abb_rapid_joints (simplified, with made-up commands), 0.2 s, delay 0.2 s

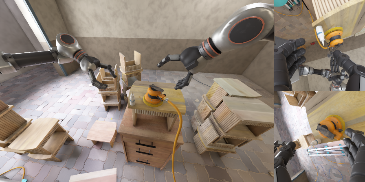R joints 120 46 -93 108 -73 64 -2, 517 -90 1277, 39 48 -78, -26 -76 -60, 107, tips 0 -63 145, 23 62 147, 0 62 147, -23 62 147. L joints 123 58 -123 96 -27 69 -12, 514 207 1223, -11 -74 -67, 87 -40 29, 61, tips 0 40 144, 23 -38 147, 0 -38 147, -23 -38 147. Torso joints 734. Base. Camera 136 11 1476, 77 10 -63, 13 -99 0
T_ROB_R: MoveAbsJ [120.1,46.2,-93.1,107.8,-73.1,63.5,-2.3], v10, fine, tool0;
T_ROB_R: g_MoveTo 107.2;
T_ROB_R: Set_thumb [0.0,-63.0,145.1];
T_ROB_R: Set_index [23.0,61.9,146.7];
T_ROB_R: Set_middle [0.0,61.9,146.7];
T_ROB_R: Set_ring [-23.0,61.9,146.7];
T_ROB_L: MoveAbsJ [122.9,58.4,-123.1,95.6,-26.8,69.4,-11.9], v10, fine, tool0;
T_ROB_L: g_MoveTo 61.1;
T_ROB_L: Set_thumb [0.0,40.3,144.5];
T_ROB_L: Set_index [23.0,-38.4,146.7];
T_ROB_L: Set_middle [0.0,-38.4,146.7];
T_ROB_L: Set_ring [-23.0,-38.4,146.7];
Set_torso [734.3];
Set_base [0.0,0.0,0.0];

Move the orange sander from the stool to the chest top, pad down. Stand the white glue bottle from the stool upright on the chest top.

T_ROB_R: MoveAbsJ [114.3,52.6,-90.2,116.6,-81.7,54.8,-31.5], v200, fine, tool0;
T_ROB_R: g_MoveTo 107.4;
T_ROB_R: Set_thumb [0.0,-64.1,145.5];
T_ROB_R: Set_index [23.0,61.4,147.0];
T_ROB_R: Set_middle [0.0,61.4,147.0];
T_ROB_R: Set_ring [-23.0,61.4,147.0];
T_ROB_L: MoveAbsJ [115.8,60.2,-122.9,98.9,-19.2,62.1,-8.2], v150, fine, tool0;
T_ROB_L: g_MoveTo 61.8;
T_ROB_L: Set_thumb [0.0,41.1,144.5];
T_ROB_L: Set_index [23.0,-38.7,146.6];
T_ROB_L: Set_middle [0.0,-38.7,146.6];
T_ROB_L: Set_ring [-23.0,-38.7,146.6];
